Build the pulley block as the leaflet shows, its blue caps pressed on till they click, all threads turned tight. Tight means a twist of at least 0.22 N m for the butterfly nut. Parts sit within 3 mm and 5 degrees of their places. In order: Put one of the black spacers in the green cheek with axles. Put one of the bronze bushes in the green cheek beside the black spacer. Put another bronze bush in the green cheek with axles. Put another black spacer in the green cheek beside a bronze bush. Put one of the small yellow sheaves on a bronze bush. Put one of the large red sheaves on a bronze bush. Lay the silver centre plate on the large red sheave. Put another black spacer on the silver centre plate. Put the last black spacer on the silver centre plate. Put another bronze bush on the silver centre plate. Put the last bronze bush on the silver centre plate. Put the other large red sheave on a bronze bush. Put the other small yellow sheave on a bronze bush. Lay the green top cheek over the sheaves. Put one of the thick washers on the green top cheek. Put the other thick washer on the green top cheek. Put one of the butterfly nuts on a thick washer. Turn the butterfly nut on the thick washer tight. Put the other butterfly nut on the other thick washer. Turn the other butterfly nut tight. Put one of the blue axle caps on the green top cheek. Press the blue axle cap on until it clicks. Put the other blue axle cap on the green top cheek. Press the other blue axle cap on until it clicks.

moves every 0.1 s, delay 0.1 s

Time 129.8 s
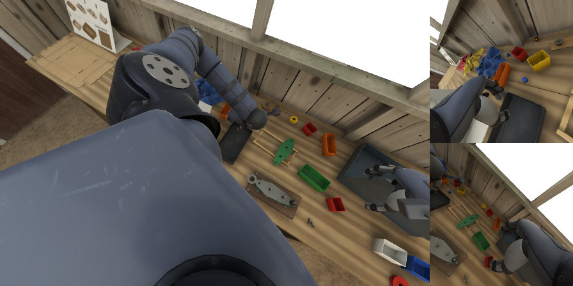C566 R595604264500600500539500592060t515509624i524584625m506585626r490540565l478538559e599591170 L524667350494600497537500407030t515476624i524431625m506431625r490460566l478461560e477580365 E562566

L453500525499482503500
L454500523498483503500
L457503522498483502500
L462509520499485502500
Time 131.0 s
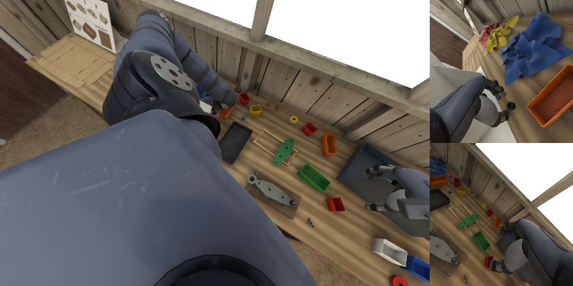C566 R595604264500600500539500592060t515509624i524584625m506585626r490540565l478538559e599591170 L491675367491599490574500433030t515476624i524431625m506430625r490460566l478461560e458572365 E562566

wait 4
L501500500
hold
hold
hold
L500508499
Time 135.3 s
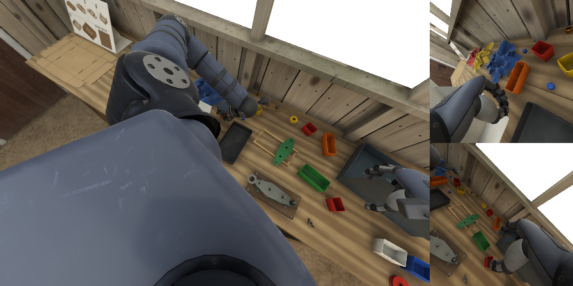C566 R595604264500600500539500592060t515509624i524584625m506585626r490540565l478538559e599591170 L515664356487599494542500409012t515468624i524442625m507439625r490459557l479459552e471575366 E562566

L531493482500519500500
L527494482500519500500
L524494482500519499500
L521494483500519500500
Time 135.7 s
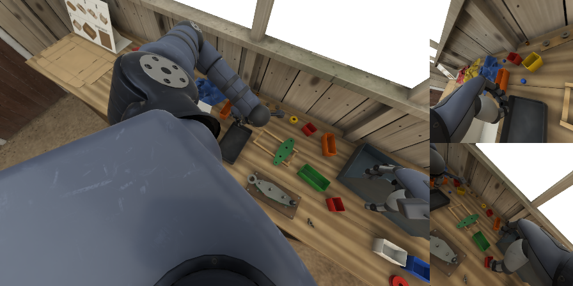C566 R595604264500600500539500592060t515509624i524584625m506585626r490540565l478538559e599591170 L529661348486599498514500401012t515468624i524442625m506439625r490458556l478458551e480579365 E562566

L517495483500519500500
L513496484500519499500e510497500
L510496484500519499500e507496501
L507497484499519500500
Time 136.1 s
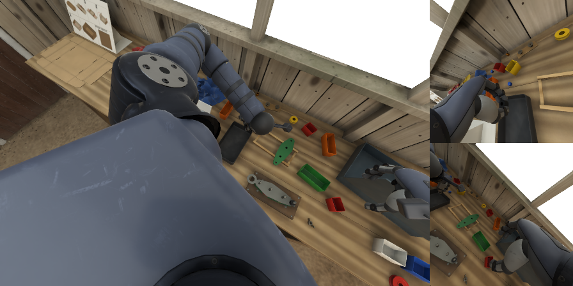C566 R595604264500600500539500592060t515509624i524584625m506585626r490540565l478538559e599591170 L536659341486599502486500401012t515468624i524442625m506439625r490458556l478458551e485579365 E562566

L504497483499519500500
L503497481500519500500
L504497478500519500500
L505497474500519500500
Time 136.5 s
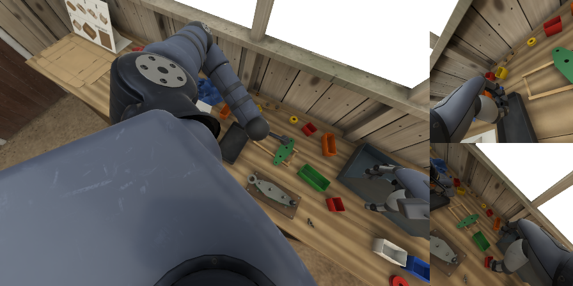C566 R595604264500600500539500592060t515509624i524584625m506585626r490540565l478538559e599591170 L539658334487599506458500409012t515468624i524442625m506439625r490458556l478458551e487579365 E562566

L505497471500518500500t500492497r500499499e512503497
L505497467500518500500e517504496
L505496464500519500500e519506494
L506495459499519500500e523509491
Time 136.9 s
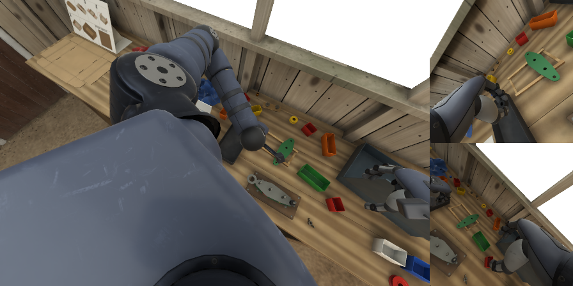C566 R595604264500600500539500592060t515509624i524584625m506585626r490540565l478538559e599591170 L541657321489599509435500424012t515468624i524442625m506439625r490457556l478458551e492580363 E562566

L506495454499519500500e527513486
L507495450500519500500e532516482
L507496448500519499500e535516478
L507498450500518500500e535515476
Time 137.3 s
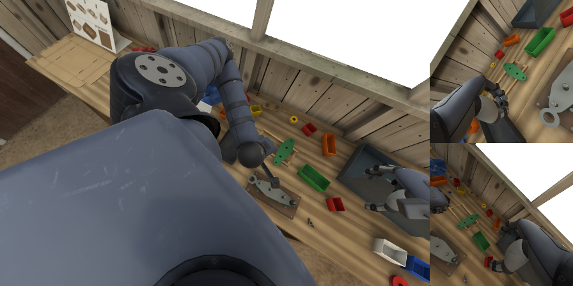C566 R595604264500600500539500592060t515509624i524584625m506585626r490540565l478538559e599591170 L544654302492599512416500446012t515468624i524442625m506439625r490457556l478458551e504586358 E562566

L506501455500516500500e531513476
L505507466499512500500
L503513479499508500500
L501510490
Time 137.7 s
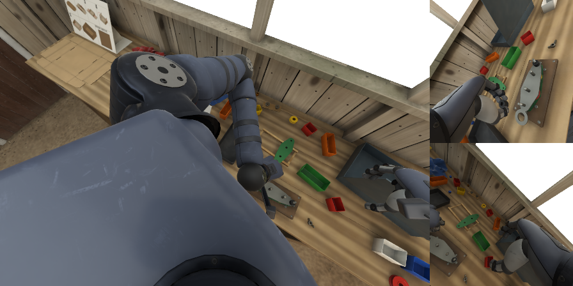C566 R595604264500600500539500592060t515509624i524584625m506585626r490540565l478538559e599591171 L546655283495599513406500467012t515468624i523442625m506439625r490457556l478458551e516591348 E562566

L500503497500501500500
hold
hold
hold
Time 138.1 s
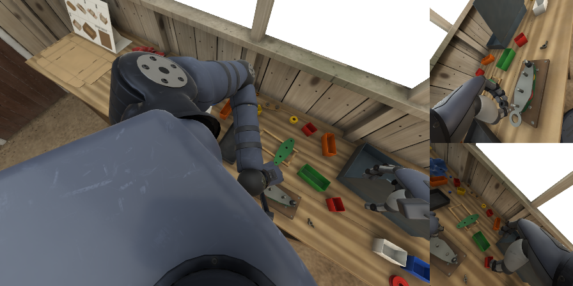C566 R595604264500600500539500592060t515509624i524584625m506585626r490540565l478538559e599591170 L547657280496599513404500470012t515468624i523442625m506439625r490457556l478458551e517593346 E562566

L500508499
L501516498
L501517498
L500513499e501503497
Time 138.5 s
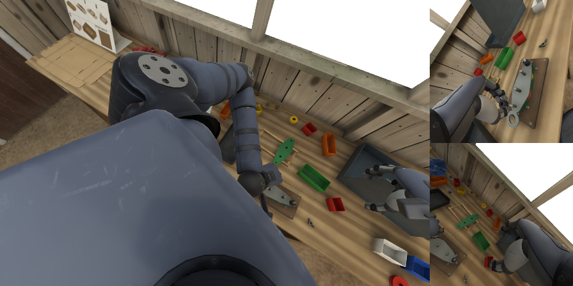C566 R595604264500600500539500592060t515509624i524584625m506585626r490540565l478538559e599591170 L547662280495599513405500470012t515468624i523442625m506439625r490457556l478458551e517595345 E562566

L500514499
L501516499
L500519500
L499519500
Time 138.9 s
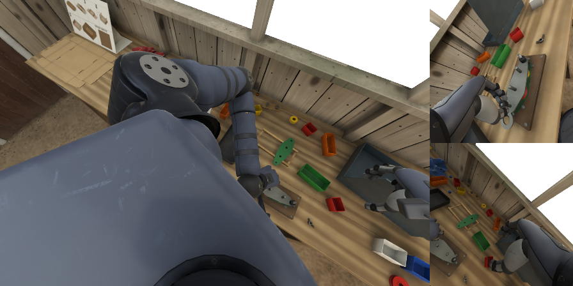C566 R595604264500600500539500592060t515509624i524584625m506585626r490540565l478538559e599591170 L547668280496599513405500470012t515468624i523443625m506439625r490457556l478458551e517597343 E562566

L499513500
hold
L500500500
hold
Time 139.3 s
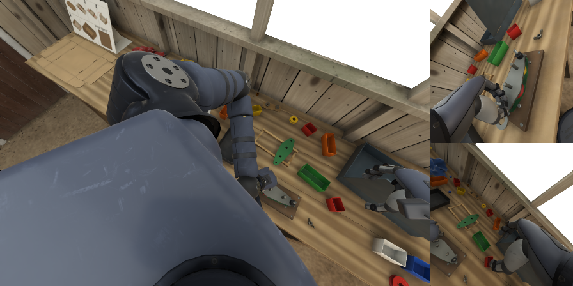C566 R595604264500600500539500592060t515509624i524584625m506585626r490540565l478538559e599591170 L547673280496599513405500470012t515468624i523443625m506439625r490457556l478458551e515599342 E562566

hold
Lt500496499i500502499m500503499
Lt500499500i500501500m500501500
Lt500501500i500498500m500498500
Lt500503500i500497500m500497500
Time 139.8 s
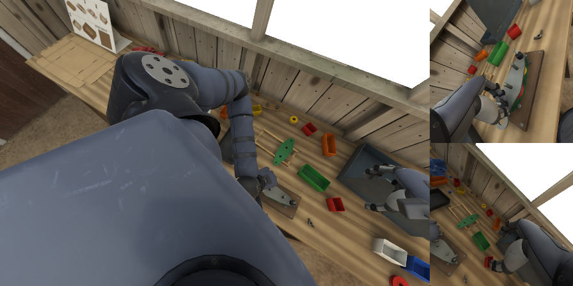C566 R595604264500600500539500592060t515509624i524584625m506585626r490540565l478538559e599591170 L547673280496599513405500470013t514469624i524443625m506439625r490457556l478458551e515599342 E562566

Lt500504500i500496500m500496500
Lt500505500i500492500m500495500r500501502l500501501
Lt501502500m500497500r501503503l501502505
Lr500502506l500501503
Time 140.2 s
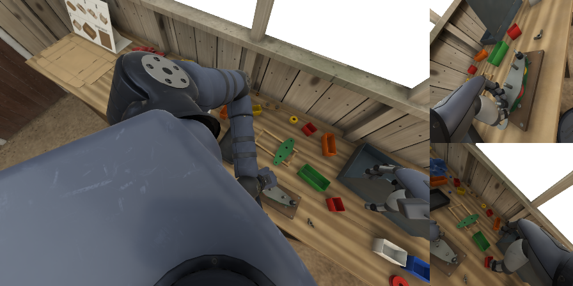C566 R595604264500600500539500592060t515509624i524584625m506585626r490540565l478538559e599591170 L547673280496599513405500470022t514473624i524438625m506435625r490457556l478458551e515599342 E562566

Lm501499500r500501504l501501506
Ll501501504
Lr500500502
Lr500500502l500500502
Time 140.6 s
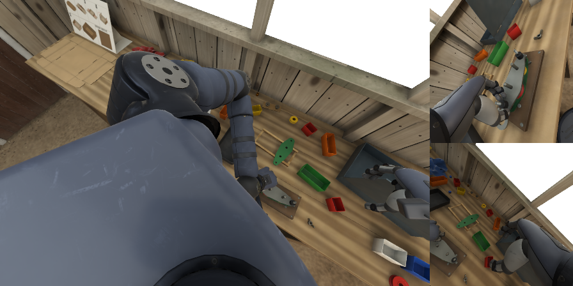C566 R595604264500600500539500592060t515509624i524584625m506585626r490540565l478538559e599591170 L547673280496599513405500470026t515473624i524433625m506433625r490460561l479460557e515599342 E562566

L500494500r500500502l500500501
L500484500r500500502l500500501e505492503
L500476503500499500500r500500502e504489506
L500472507500497500500t500501500r500500502e500488510
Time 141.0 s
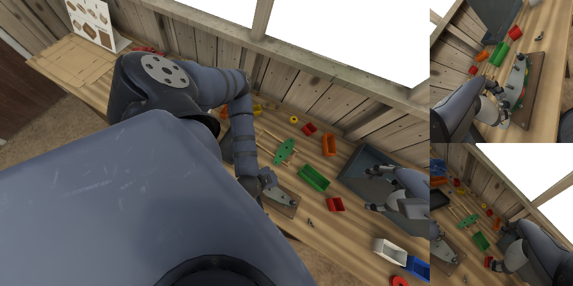C566 R595604264500600500539500592060t515509624i524584625m506585626r490540565l478538559e599591170 L547670280496599513405500470026t515473624i524433625m507432625r490460564l478461559e516598343 E562566

L500477517499493499500e492488515
L500488531498488498500e481487521
L499499541497484497500e473488524
L498504545497482496500e470488523
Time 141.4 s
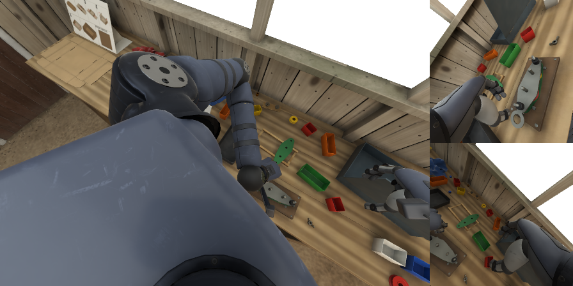C566 R595604264500600500539500592060t515509624i524584625m506585626r490540565l478538559e599591171 L547661288496599511408501461027t515474624i524433625m507432625r490460566l479461559e512593350 E562566

L497505547498482497500
L497505550498482497500
L495504552498483496500e464484518
L493503553499484496500e466481517
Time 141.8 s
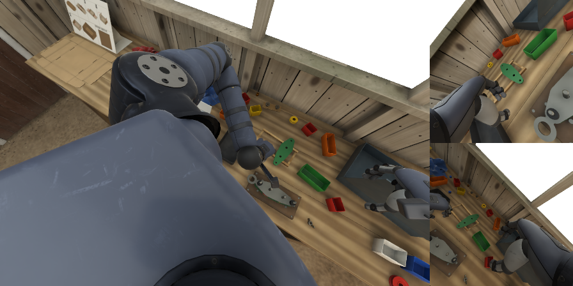C566 R595604264500600500539500592060t515509624i524584625m506585626r490540565l478538559e599591170 L547662307498600506422503437027t515474624i524433625m507432625r490460566l479461559e498587359 E562566

L492502553499485497500e467481514
L491501553499485497500e467481512
L491501553500486497500e469481510
L490500553500486497500e471482507
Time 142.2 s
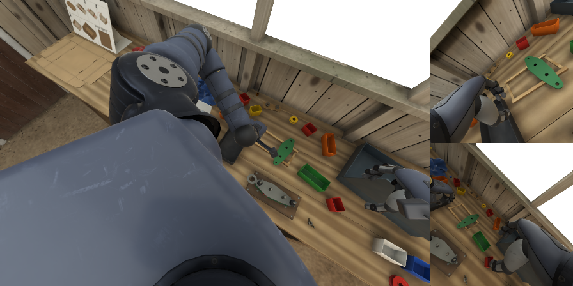C566 R595604264500600500539500592060t515509624i524584625m506585626r490540565l478538559e599591170 L543664330502600504439505421027t515474624i524433625m507432625r490460566l479461559e484579365 E562566

L491500553500486497500e474484505
L493501553500486497500e480487503
L496502552500484497500e487490502
L500502552500483497500
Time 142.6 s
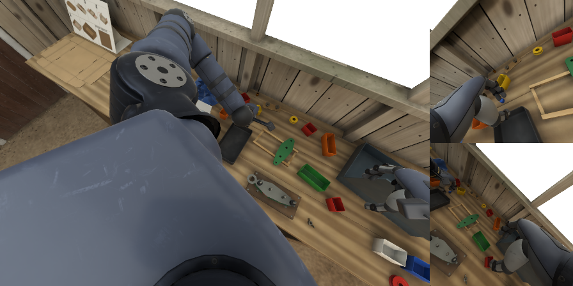C566 R595604264500600500539500592060t515509624i524584625m506585626r490540565l478538559e599591170 L540664353506600505457507410027t515474624i524433625m507432625r490460566l479461559e473572368 E562566

L504503549500482497500
L507504545501482498500
L511505540501482498500
L514506537501482497500
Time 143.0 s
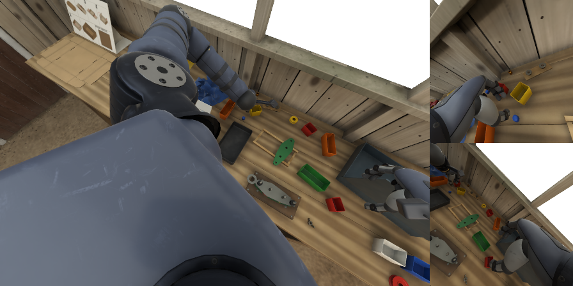C566 R595604264500600500539500592060t515509624i524584625m506585626r490540565l478538559e599591170 L541666375508599506482508402027t515474624i524433625m507432625r490460566l479461559e472571368 E562566

L517506534502481497500e525508498
L518506531502481498500e530508497
L520506530502482498500
L520507529502482498500
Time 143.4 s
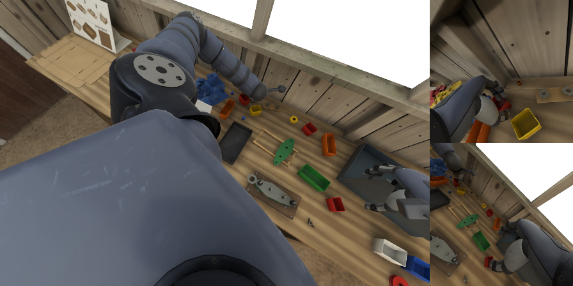C566 R595604264500600500539500592060t515509624i524584625m506585626r490540565l478538559e599591170 L548668390510599511510510401027t515474624i524433625m507432625r490460566l479461559e482574367 E562566

L520507529502481498500
L520507529502481498500
L517509524502484499500
L512512517501489499500
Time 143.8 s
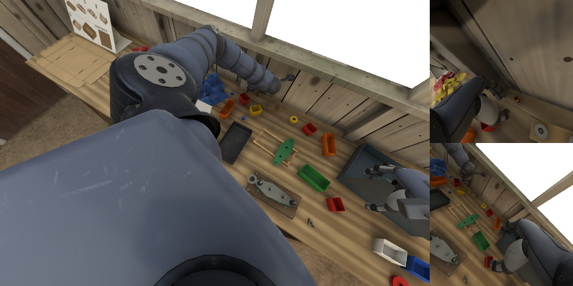C566 R595604264500600500539500592060t515509624i524584625m506585626r490540565l478538559e599591170 L557671403509598516537511408027t515474624i524433625m507432625r490460566l479461559e497581362 E562566

L507510510501494499500
L502504505
L500500501501499500500
hold
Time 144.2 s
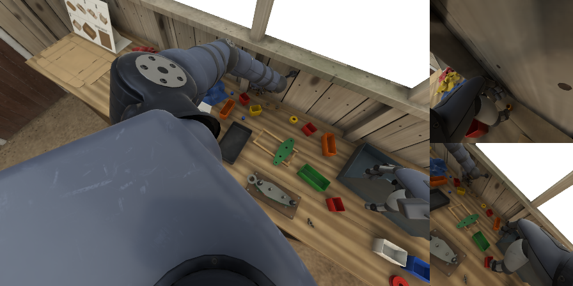C566 R595604264500600500539500592060t515509624i524584625m506585626r490540565l478538559e599591170 L560675408509598517547511413027t515474624i524433625m507432625r490460566l479461559e505585357 E562566

hold
hold
L500508502
L500516503
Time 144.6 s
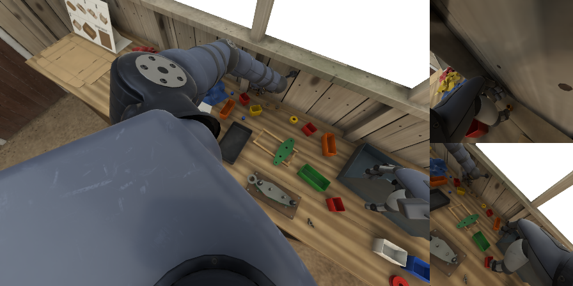C566 R595604264500600500539500592060t515509624i524584625m506585626r490540565l478538559e599591170 L560675408508598518548512413027t515474624i524433625m507432625r490460566l479461559e505585357 E562566

L500519501
L501517500
L501510499
L500503500
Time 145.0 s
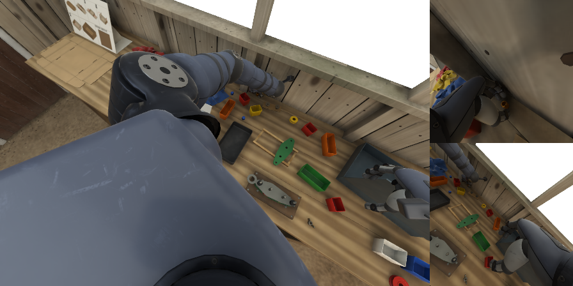C566 R595604264500600500539500592060t515509624i524584625m506585626r490540565l478538559e599591170 L561683409508598518548512413026t515474624i524433625m507432625r490460566l479461559e509590353 E562566

hold
hold
hold
Lt500496500i500504500m500504500
hold
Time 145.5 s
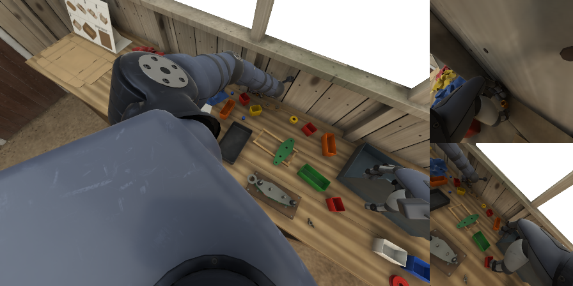C566 R595604264500600500539500592060t515509624i524584625m506585626r490540565l478538559e599591170 L561683409508598518548512413027t515475624i524433625m507432625r490460566l479461559e509591352 E562566

Li500504500m500504500
Lt500497500i500504500m500505500
Lt500497500i500504500
Lt500497500i500504500m500505500
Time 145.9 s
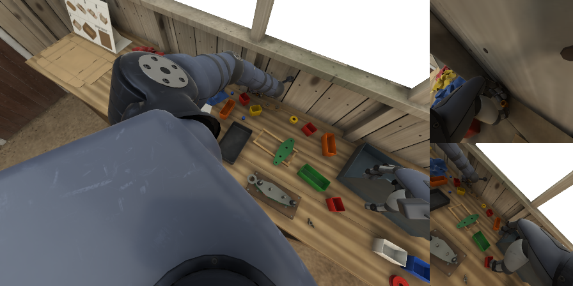C566 R595604264500600500539500592060t515509624i524584625m506585626r490540565l478538559e599591170 L561683409508598518548512413018t515471624i524438625m507437625r490460566l479461559e509591352 E562566

Lt500497500i500504500m500505500
Lt500497500i500504500m500505500
Lt500501500i500505500m500505500
Lt500498499i500501499m500501499
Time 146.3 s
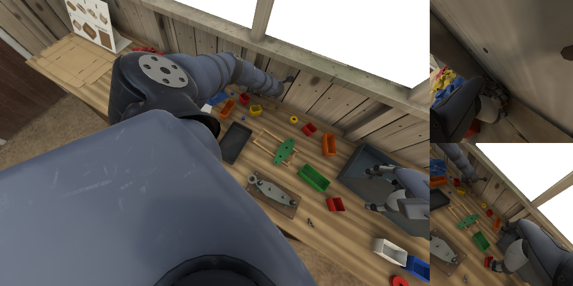C566 R595604264500600500539500592060t515509624i524584625m506585626r490540565l478538559e599591170 L561683409508598518548512413011t515468624i524442625m507443625r490460566l479461559e509591352 E562566

Lt500493498i499502499m499502498r500500499l500500499
Lt501487497i499502499m499503498r500500497l501500497
L500494499t501488497i499503499
L500484499500501500500i499505498m500505498r500500497e493487511
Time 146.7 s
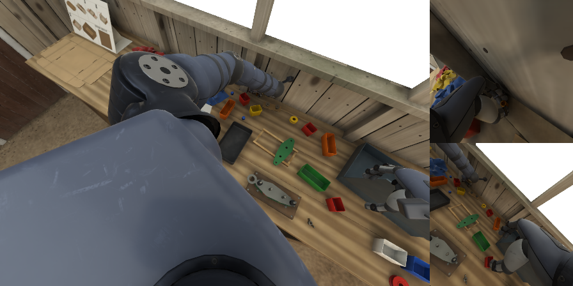C566 R595604264500600500539500592060t515509624i524584625m506585626r490540565l478538559e599591170 L561683409508598518548512413009t515467624i524443625m506443625r490460565l479461558e509591352 E562566

L498477493500504500500i499507497m500506497r500500497l501500498e483480519
L493476479500509500500i499506498l500500498e471478523
L489478466500514500500r500500497l500500498e463477523
L487479459500517500500r500500497l500500498
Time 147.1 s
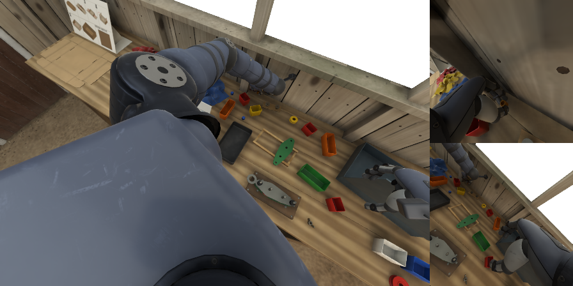C566 R595604264500600500539500592060t515509624i524584625m506585626r490540565l478538559e599591170 L559675405509598518542512410008t516466624i524443625m506443625r490460561l479461555e502584359 E562566

L486481456499518500500
L487481455499519500500t500490497r500499498l500499498
L488481455499519500500
L488482455500519500500
